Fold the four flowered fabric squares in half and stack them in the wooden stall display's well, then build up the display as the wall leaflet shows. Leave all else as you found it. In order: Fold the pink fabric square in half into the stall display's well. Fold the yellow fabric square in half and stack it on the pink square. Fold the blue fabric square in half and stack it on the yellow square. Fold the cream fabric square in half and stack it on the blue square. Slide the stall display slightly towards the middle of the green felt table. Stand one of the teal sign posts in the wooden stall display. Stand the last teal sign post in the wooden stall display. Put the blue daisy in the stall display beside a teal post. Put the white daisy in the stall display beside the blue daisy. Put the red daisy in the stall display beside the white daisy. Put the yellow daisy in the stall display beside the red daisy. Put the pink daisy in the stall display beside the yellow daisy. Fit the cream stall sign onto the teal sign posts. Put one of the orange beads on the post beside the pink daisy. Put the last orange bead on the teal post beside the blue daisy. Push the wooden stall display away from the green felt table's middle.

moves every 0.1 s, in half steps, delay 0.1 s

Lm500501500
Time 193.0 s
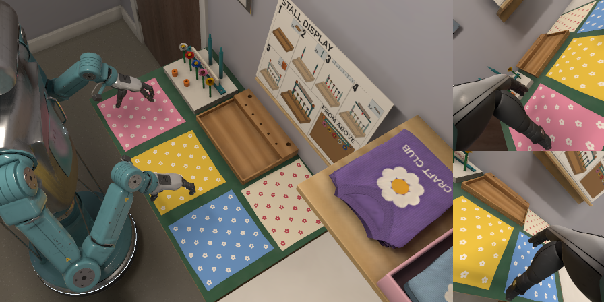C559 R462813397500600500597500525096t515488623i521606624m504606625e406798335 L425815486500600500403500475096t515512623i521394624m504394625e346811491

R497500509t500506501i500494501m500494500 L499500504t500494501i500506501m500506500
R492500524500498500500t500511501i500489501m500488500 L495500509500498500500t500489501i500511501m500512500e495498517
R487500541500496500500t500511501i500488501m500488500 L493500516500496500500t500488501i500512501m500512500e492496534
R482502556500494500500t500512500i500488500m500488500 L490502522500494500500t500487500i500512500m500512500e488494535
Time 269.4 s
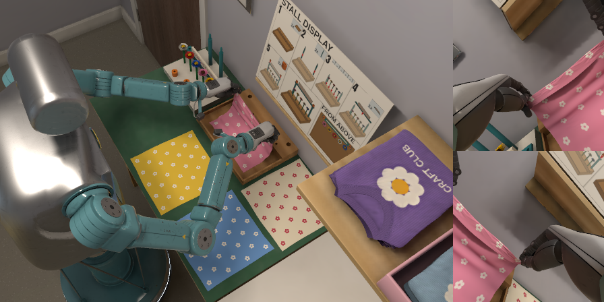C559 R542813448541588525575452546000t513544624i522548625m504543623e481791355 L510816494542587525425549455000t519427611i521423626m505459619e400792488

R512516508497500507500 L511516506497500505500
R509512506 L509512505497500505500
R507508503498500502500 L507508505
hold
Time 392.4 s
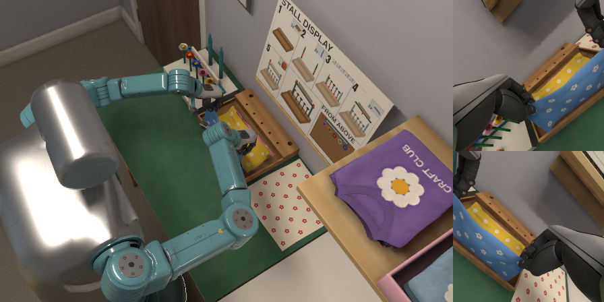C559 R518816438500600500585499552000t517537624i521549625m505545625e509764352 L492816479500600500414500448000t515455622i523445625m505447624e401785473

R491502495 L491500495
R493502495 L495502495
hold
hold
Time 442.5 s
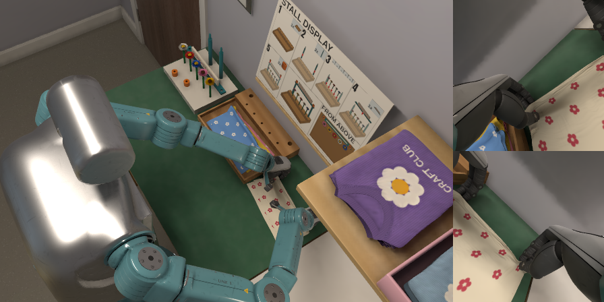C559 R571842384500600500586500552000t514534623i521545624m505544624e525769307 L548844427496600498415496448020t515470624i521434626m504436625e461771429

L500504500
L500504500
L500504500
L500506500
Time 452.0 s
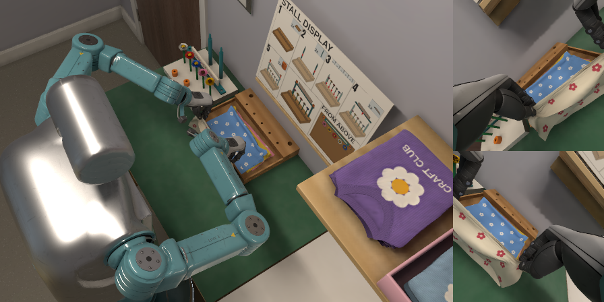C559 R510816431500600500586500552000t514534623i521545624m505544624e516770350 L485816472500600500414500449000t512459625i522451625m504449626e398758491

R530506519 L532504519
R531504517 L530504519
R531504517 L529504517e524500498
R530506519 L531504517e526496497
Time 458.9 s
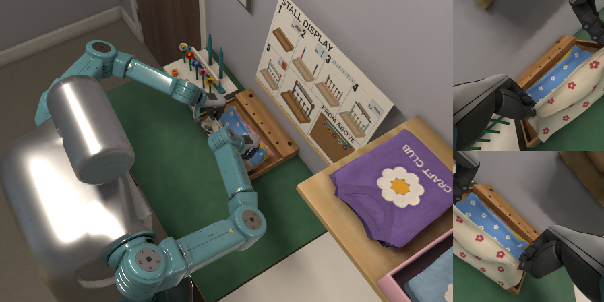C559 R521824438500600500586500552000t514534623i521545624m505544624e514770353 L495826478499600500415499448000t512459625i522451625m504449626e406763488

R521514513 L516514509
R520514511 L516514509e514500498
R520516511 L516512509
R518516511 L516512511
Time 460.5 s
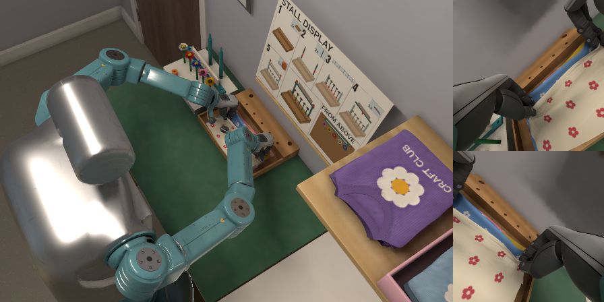C559 R535835447501600501586498552000t514534623i521545624m505544624e507771362 L507836485501600501415501448000t512459625i522451625m504449626e416767484

hold
L500500502
hold
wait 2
R502500502t505533486i496480489 L502500500i497522488
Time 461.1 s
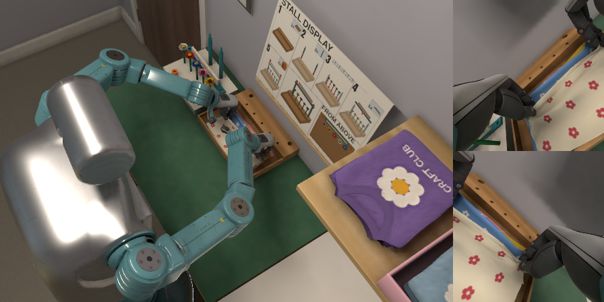C559 R535835447501600501586498552000t514534623i521545624m505544624e506771362 L507836485502600501415502448000t512459625i522451625m504449626e416767484

Rt504525491i498488494m500498497 L502502502t506474487i498514492m500508495
R503502504t502509497i499505500m499510500 L504502501t504494496i499499498m500496498
R503502504t501498500i500516502m499519502 L504502501t503509499i500488500m500488499
R502502502t502495501i500518502m499517502 L504502501t503512500i500487500m501488500
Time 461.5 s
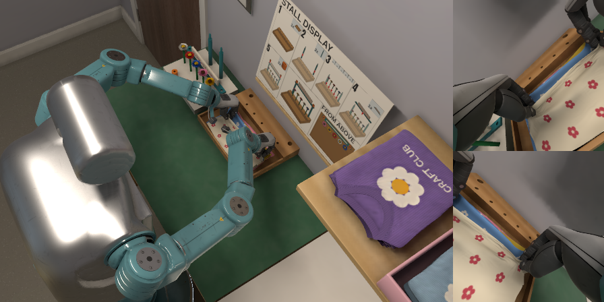C559 R536836447501600501586498552000t513536623i521549625m504550624e506771362 L508836485502600501415502448000t512459623i521448625m503446625e416767484

R504502501500500498500t502492502i500517500m500512501 L505502503t503514501i500487500m501490500
R504502501t501496501i500507500m500503500 L505502503t501507501i500495501m500497501
R503502504t500499500i500501500 L505502503t500501500
Ri500498500 L503502504t500499500i500502500
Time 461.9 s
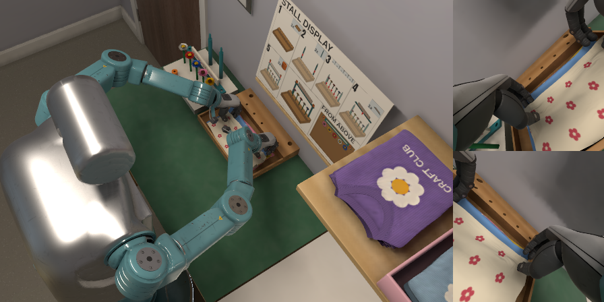C559 R536836448502600501586498552020t516530624i521566625m504564625e505770363 L509837486502600501415502448021t516471624i521435625m504436625e417768484

R502500502 L502502502502500500500
hold
hold
hold
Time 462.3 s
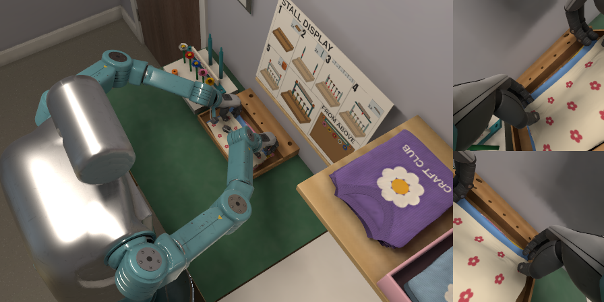C559 R537836448502600501586498552018t515531624i521564625m504563625e505770364 L509837486502600502415502448019t515470624i521437625m504436626e418768483

R502500502 L502500502
L505500503
R505500503 L509498505
R507500503 L509498506
R509500505 L511498506498500500500
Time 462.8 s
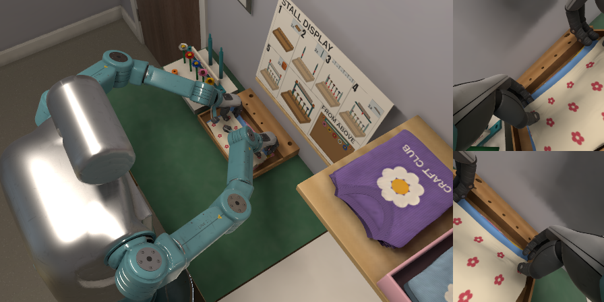C559 R537836448502600501586498552018t515531624i521564625m504563625e504770364 L510837487502600501415502448019t515470624i521437625m504436626e418768483

R509500505 L511500506
R509500505 L512500508
R507500505 L512498508
R507498505502500500500 L511496506
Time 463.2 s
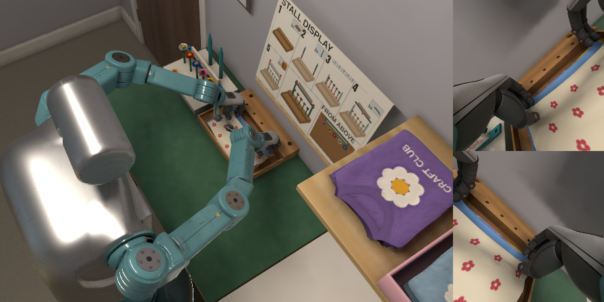C559 R539836449502600501586498552018t515531624i521564625m504563625e503769366 L512837488502600501415502448019t515470624i521437625m504436626e421768482

R507498505 L511498506
R507498503 L509498506
R505498503 L507498505502500500500
L505498503
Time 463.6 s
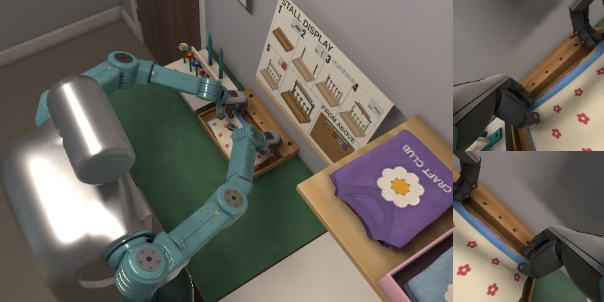C559 R540836450502600502586497552018t515531624i521564625m504563625e502768367 L514836490502600501415502448019t515470624i521437625m504436626e423767482

R502498502 L504498501
hold
hold
hold
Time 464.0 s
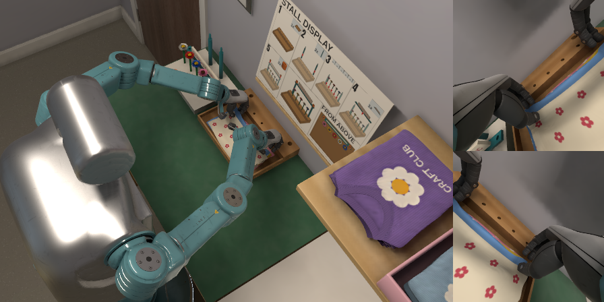C559 R541836450502600501586497552018t515531624i521564625m504563625e502768368 L515836490502600501415502448019t515470624i521437625m504436626e423767481

hold
R500494500 L500494500500502498500
R500486498 L498488502
R500478498502500498500 L498478502502500498500
R499472496e522488486 L498472500e494482511
R493466493500498500500 L492464499500500500500
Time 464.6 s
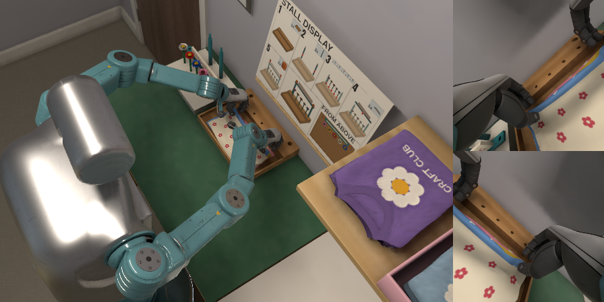C559 R541833450503600502586496552018t515531624i521564625m504563625e504768366 L515833490503600502414503449019t515470624i521437625m504436626e422766482

R484462491496500503500 L484460499498500502500
R475462486497500505500 L475460494497500505500
R469464485497500505500e527486479 L470462493497500505500
R468470481e525486479 L468468491
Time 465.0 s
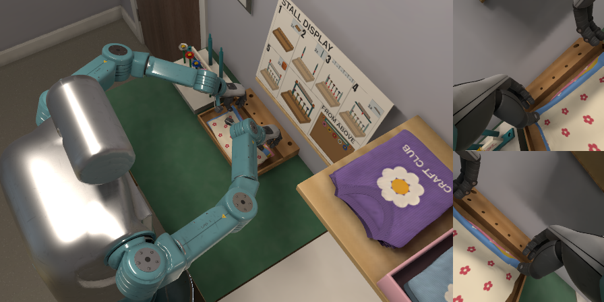C559 R538825448502600501585498552018t515531624i521564625m504563625e509765362 L512825490502600501414502449019t515470624i521437625m504436626e419762485

R469474483498500502500 L470474489
R471478485 L472478489
R475482486 L474482488
R478488488 L476486490
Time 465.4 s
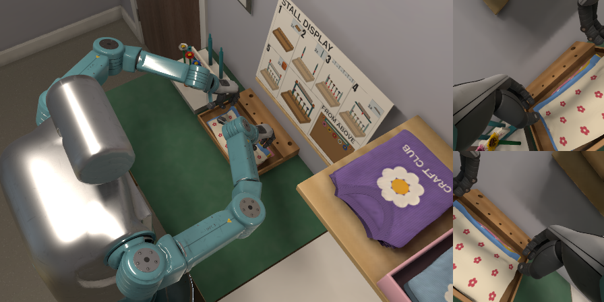C559 R532820445501600500585499552018t515531624i521564625m504563625e514763358 L506820488501600500414501449019t515470624i521437625m504436626e413759488

R482490489 L478490492
R484494493 L484494493
R489496496 L489496494
R495498497
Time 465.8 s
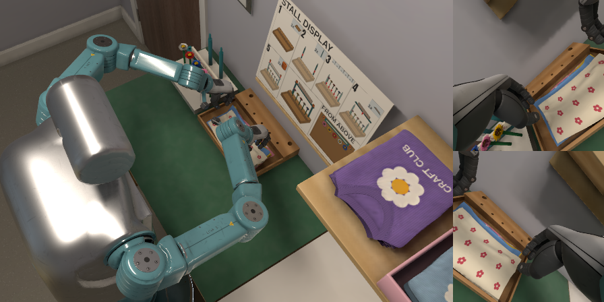C559 R527817442501600500585499552018t515531624i521564625m504563625e515764356 L501817486501600500414501449019t515470624i521437625m504436626e409758490

L498500498
R500500500
hold
hold
R507500493502498502500 L506500499t500496500i500504500m500506499
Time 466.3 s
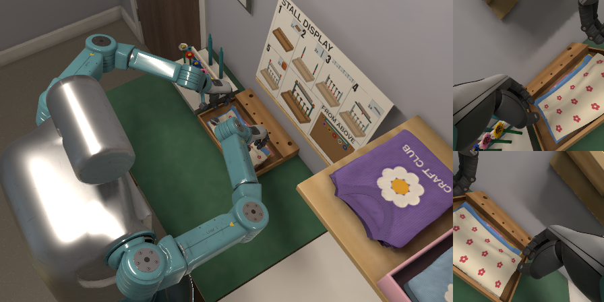C559 R527817442500600500585500552018t515531624i521564625m504563625e515764356 L500817485501600500414501449019t515470624i521437625m504436626e408758490

R513500483507498503500 L512500498502500498500
R521500472511496502500 L517500495
R526500463513494502500 L523502494503500495500t500496500i500504500m500504500
R534502453515492503500 L529502493505500493500i500504500m500504500
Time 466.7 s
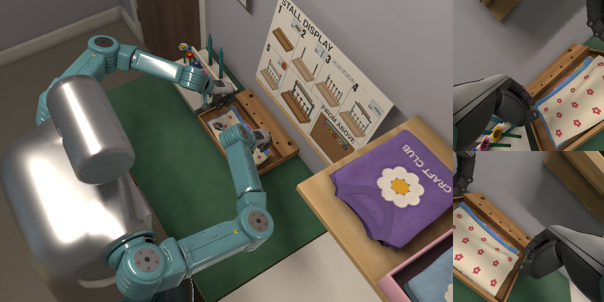C559 R530817438499600505584498554018t515531624i521564625m504563625e518765350 L503817485502600501414502449010t516466624i521441625m504442625e410758489

R540502448519492505500e532506415 L535504492505500493500t499497500i500504500m500504500
R543502446521490506500e528504408 L539504489505500491500t499496500i500504500m500505500
R543502446521490506500e520504407 L541504489505500491500i500504500
R543504448521490506500 L541506491505500491500t500496500i500504500m500503500
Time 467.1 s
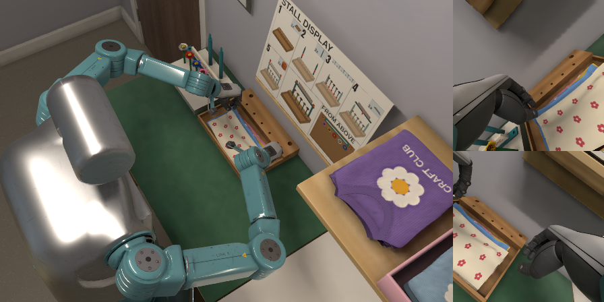C559 R538817428495598519581493559018t515531624i521564625m504563625e524766333 L511818483508600504415509449001t515462624i521446625m504447625e415761487

R540506452523488506500 L541508491506500491500t500496500i500503500
R539506455523488506500 L541510491506500491500t500496500i500502500
R537508457523490506500 L541510491505500491500t501492497i500506498m500503499e532508484
R537512459523490506500 L539512491505500491500t503480492i499515494m501507497
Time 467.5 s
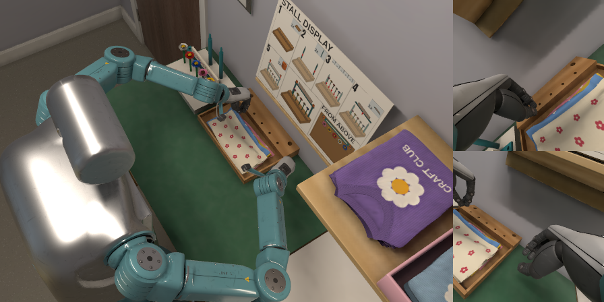C559 R546818418489593534576486564018t515531624i521564625m504563625e526768316 L520819481514599508415516449000t515459625i521448626m504449625e421764484

R536514461521490506500 L539512491505500493500t503477489i498517492m501508496
R536516461521488506500 L537514491505500493500t502486494i498511495m500504498
R532516464521488506500 L533514494505500491500t501495498i497504498m500501500
R524512473519490505500 L524512496t500501500i498501500m500499501
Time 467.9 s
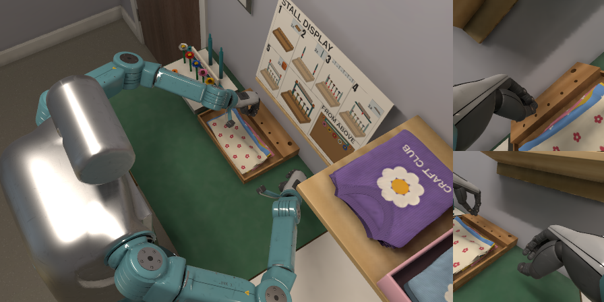C559 R553821411481586547571479567018t515531624i521564625m504563625e526766305 L528822480519598511416522450000t515456623i523450625m504452624e428766480

R519508482513494504500 L514510498502500498500i499501500
R513510492511496504500 L512508500502500498500
R507512495511496504500 L510508500
R519508482509498503500e520432545 L510506500502500498500i500502499
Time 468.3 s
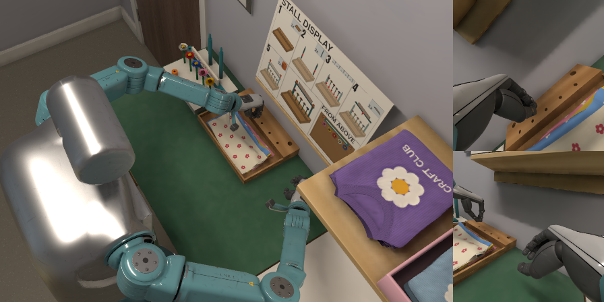C559 R557823408477580555569474568018t515531624i521564625m504563625e529757306 L532824479521597513417525450000t515458624i522449626m504451625e430768477

R533510470511498502500e511454537 L514510498502500498500
R539514467514494501500e503494528 L518516497501500496500
R530524472515490503500e495526519 L518518499
R522524478513492504500e494540513 L516516499502500498500
